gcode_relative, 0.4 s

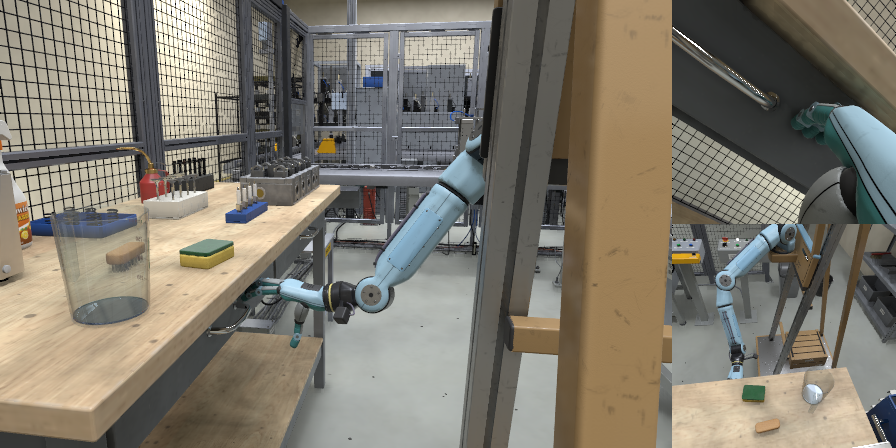R 480 598 2, 4 68 -73, 5 73 68, 96, tips 15 -24 116, 21 117 117, 4 118 118, -13 118 115, -28 116 94. Camera -429 310 420, 96 15 -21, 16 -99 0

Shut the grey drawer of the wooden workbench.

G91 G1 X-0.2 Y-40.1 Z7.2
